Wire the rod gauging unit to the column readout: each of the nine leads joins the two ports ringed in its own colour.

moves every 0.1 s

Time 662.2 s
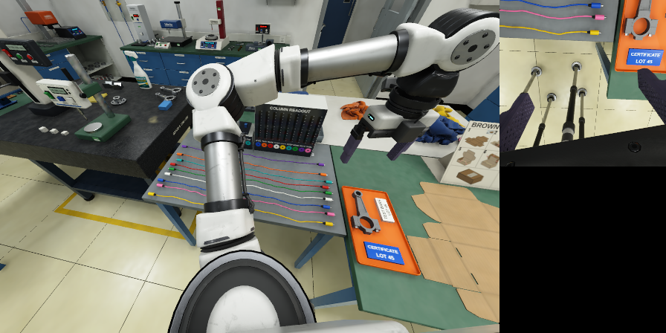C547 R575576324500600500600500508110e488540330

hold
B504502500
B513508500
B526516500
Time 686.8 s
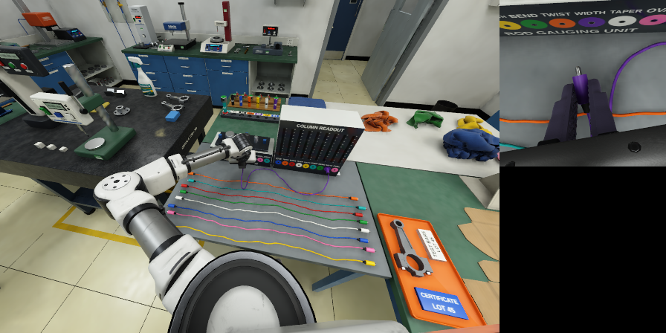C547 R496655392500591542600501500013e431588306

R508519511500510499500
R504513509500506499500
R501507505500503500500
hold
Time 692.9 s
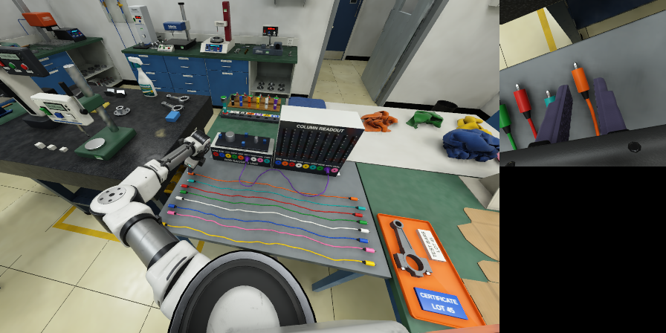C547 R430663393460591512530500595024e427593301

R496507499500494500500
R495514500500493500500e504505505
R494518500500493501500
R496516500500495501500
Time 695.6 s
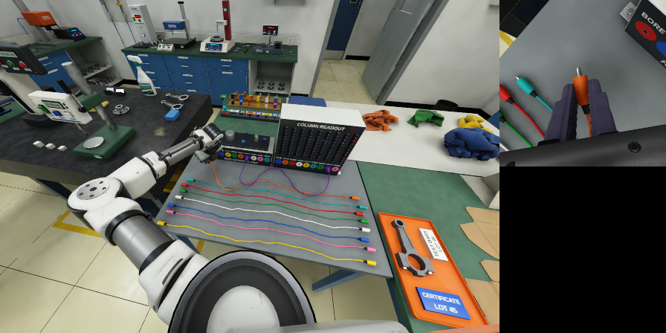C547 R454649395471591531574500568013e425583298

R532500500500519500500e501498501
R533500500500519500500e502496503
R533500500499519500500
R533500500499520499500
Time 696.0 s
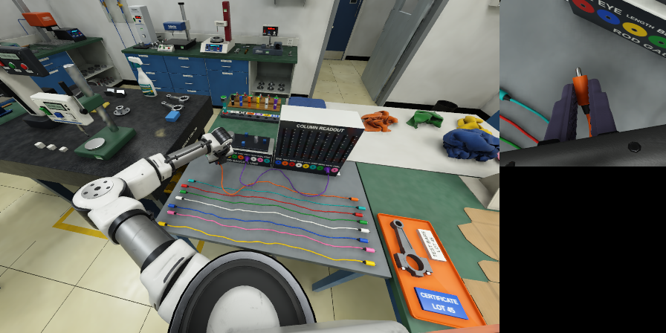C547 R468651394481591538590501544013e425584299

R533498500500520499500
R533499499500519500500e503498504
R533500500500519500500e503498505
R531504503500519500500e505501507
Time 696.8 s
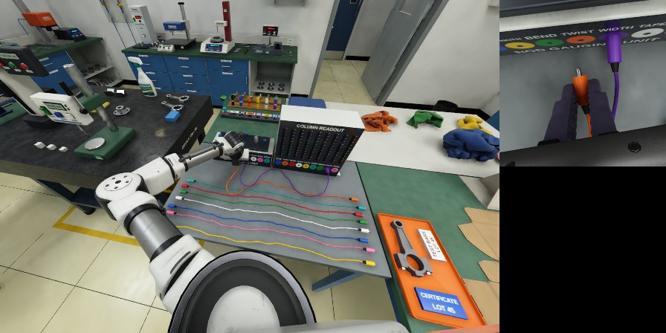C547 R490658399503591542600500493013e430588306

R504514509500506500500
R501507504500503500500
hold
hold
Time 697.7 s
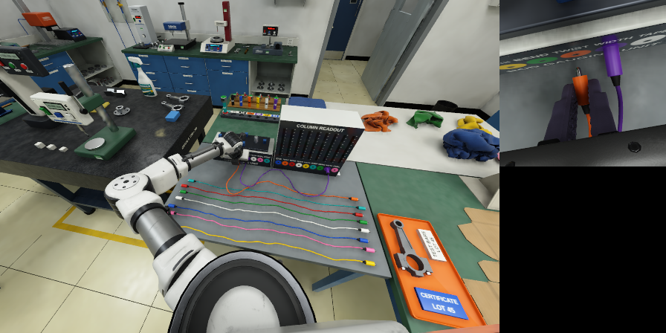C547 R491661403507591541599500485013e432591308

R502500513
R503499514e509498511
R503499515
R502499513
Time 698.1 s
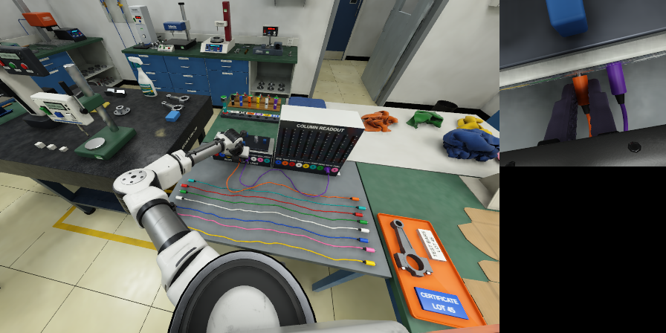C547 R492661409508591540598500481013e436590312

hold
R500500504
R500500499
R500499498
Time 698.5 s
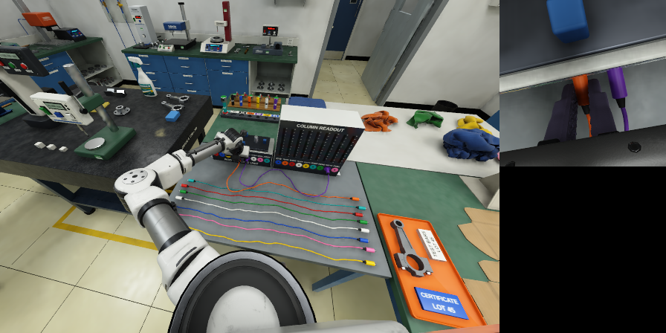C547 R492660408508591541598500481013e435590311

hold
hold
R500499500
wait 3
R500499499500500500511
hold
hold
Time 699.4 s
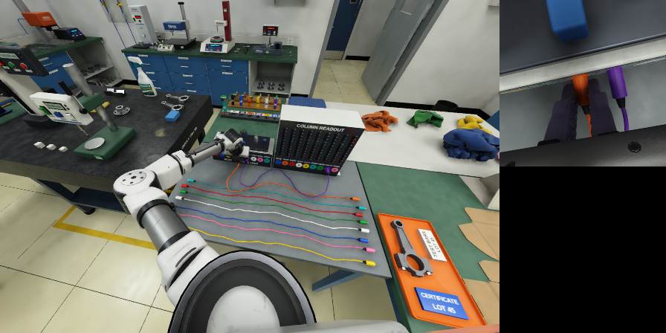C547 R492660408508590542598500481013e435591311

hold
hold
hold
hold
hold
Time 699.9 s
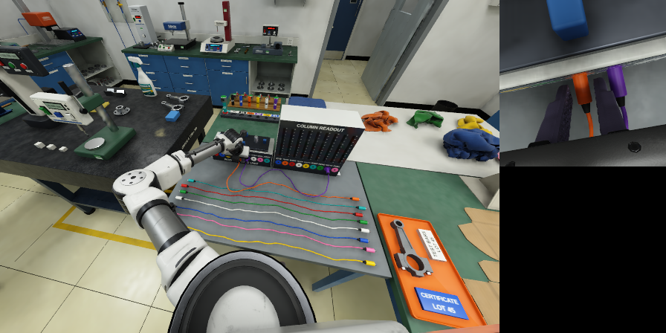C547 R492660408508590542598500481024e435591311

R499493494500502500500
R499484487500505500500
R504473479500509500500
R513468473499512500500e488481487
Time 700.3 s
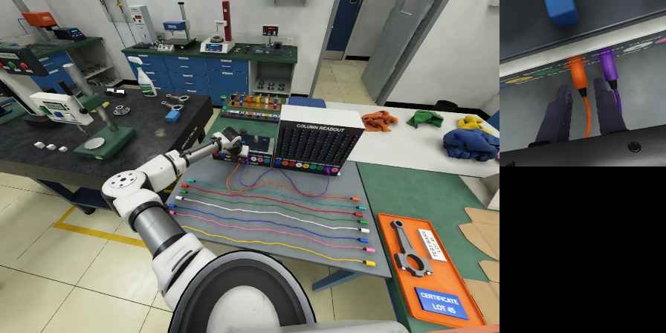C547 R492654403511590541597500474024e431587307

R530476473499514500500e495484495
R544488476500514500500e504492505
R551497480500514500500e510497513
R553500482500513500500
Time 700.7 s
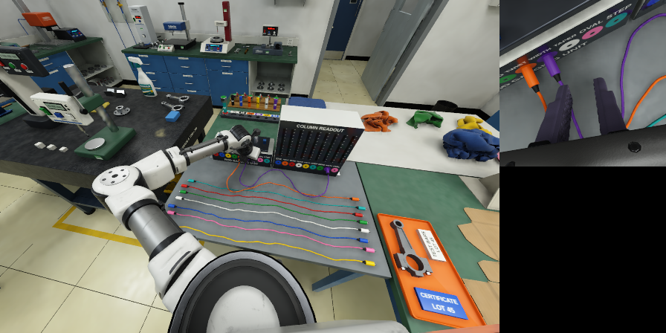C547 R509647393519590538589500455024e432582308

R554501482499513500500
R554500482500513500500e519502520
R553501482500514499500e522501521
R553501482500513499500e523500521
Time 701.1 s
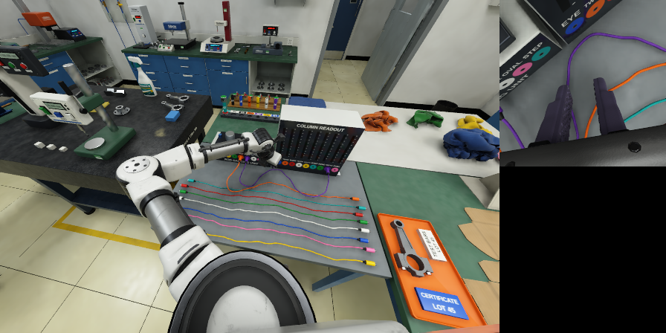C547 R532647385526591533578500438024e440584317

R553502482500513500500e526503522
R553501482500513500500e528502522
R552501482500513500500e529501521
R552501482500513500500e533503521
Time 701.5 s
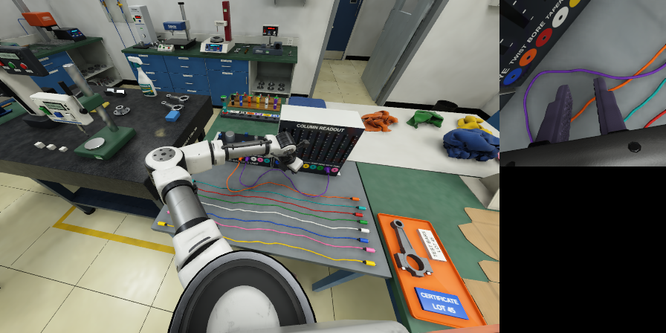C547 R554648377532591528565500424024e452584326

R553501482500513500500e534503520
R553501481500513499500e535504518
R552501481500514500500e537503517
R552500482500513500500e541504516
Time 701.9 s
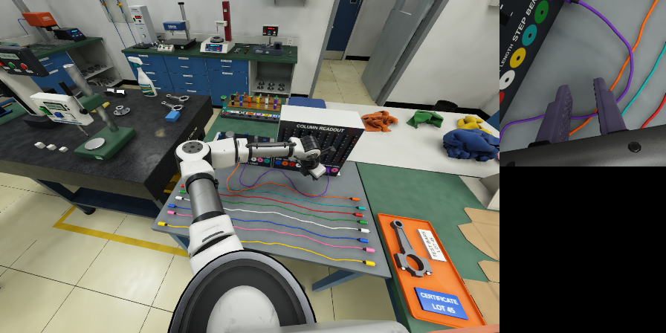C547 R577648368537591521549500413024e467586334

R552501482500513500500e542504514
R552500482500513499500e544502512
R552501481500513499500e544503509
R552502482500513500500e544505507
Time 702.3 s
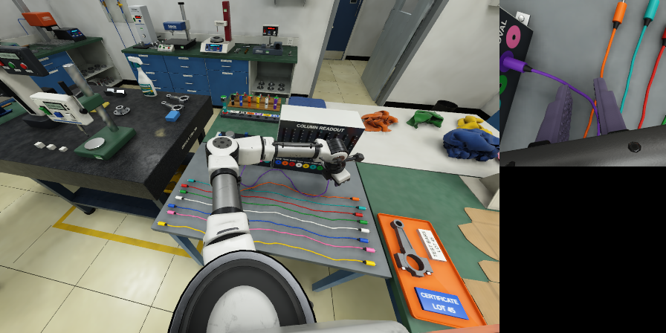C547 R599649360540591513531500405024e486587340

R550509484500514500500e546509504
R547518486500515500500e543514501
R537525491500514500500e536515499
R525528495500512500500e525518497
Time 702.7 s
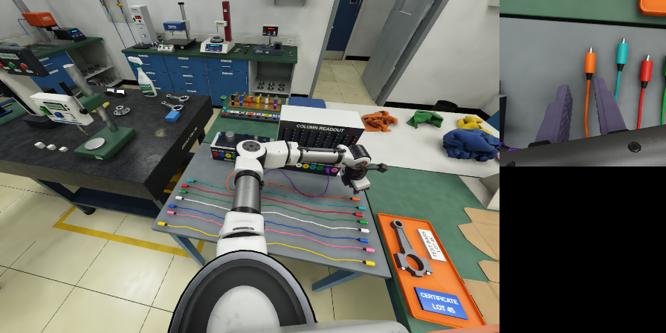C547 R619656354541591504510500400024e505592340

R515522499500509499500e516514497
R509515499500505499500
R504508500
hold
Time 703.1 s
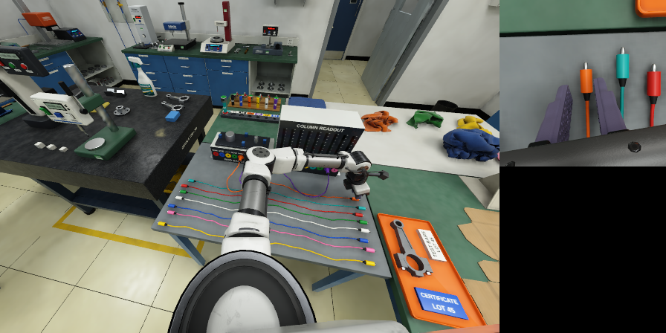C547 R624663354542591500501500400024e510597339

R500500500500500500500
R500499500
hold
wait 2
R500502499500502500500
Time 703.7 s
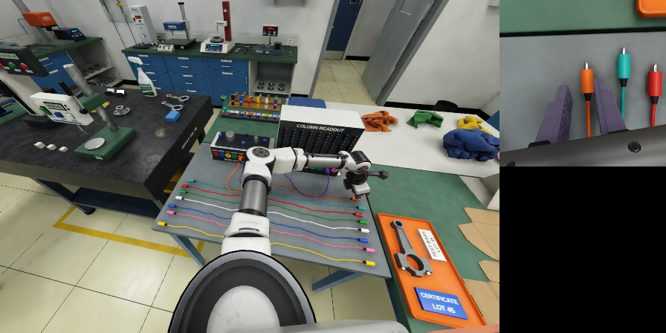C547 R624663354542591500501500400024e510597339

R501504499500505500500
R503506498500508500500
R504508498500510500500
R503513498500509500500
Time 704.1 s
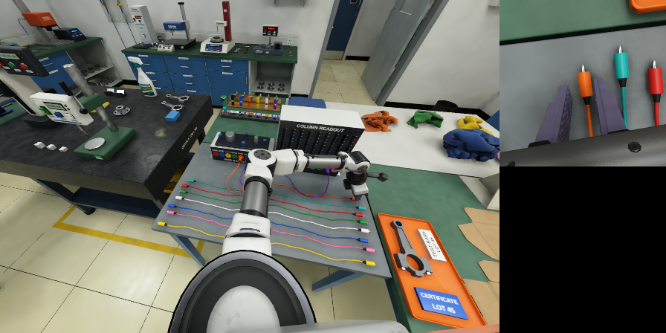C547 R625665353542591496490500400024e511599339

R503517498500507500500
R502515499
R501510500
hold
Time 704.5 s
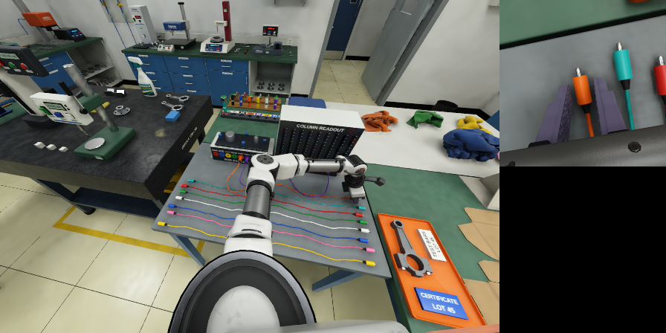C547 R625671353542591493484500401024e513603338

R500501500
R500501500500500500476
hold
hold
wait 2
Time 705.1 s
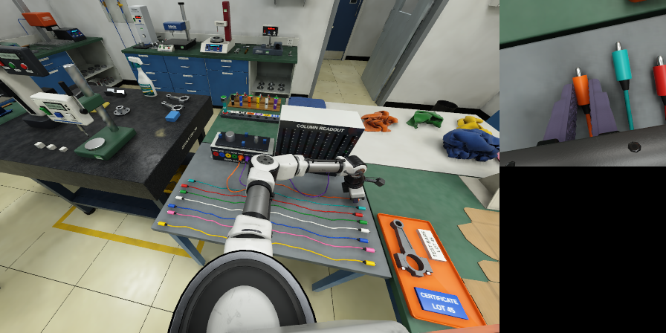C547 R625671352542591493484500401014e513603338

hold
hold
hold
R498491502501497500500e496491503
R494480504501493500500e491485505
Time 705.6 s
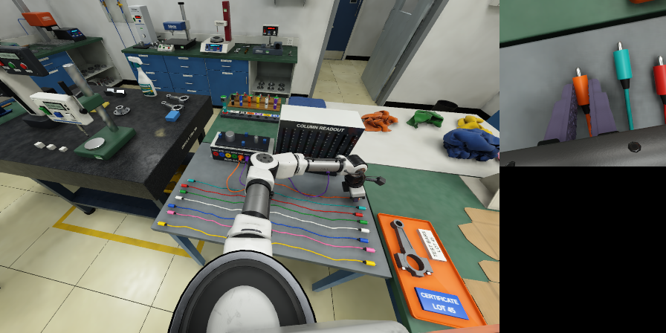C547 R625668353542591495487501401013e513601338

R489466506500488500500e484479506
R483458509499485500500e479475506
R476463511500483500500e474475505
R469474513500481500500
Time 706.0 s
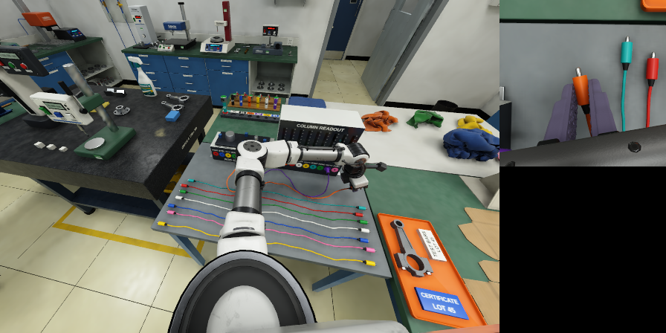C547 R616653357542591505510500401013e504591341

R462487514500481500500
R458495515500481500500
R456500516500481500500e462495496
R456500516499481500500e465493495
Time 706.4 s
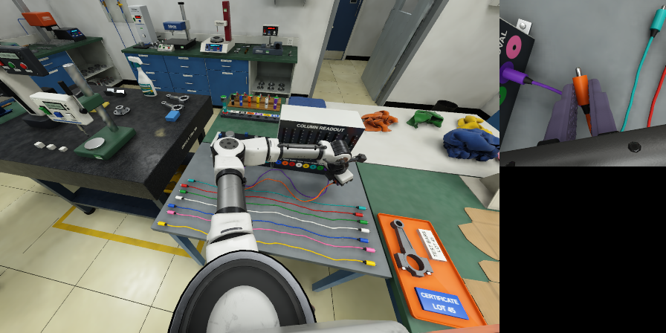C547 R598651364539590517538500408013e488588340

R456500516499481500500e466494493
R456500515500481501500e467497492
R456500515500481501500e468497491
R456501515500481500500e469496490
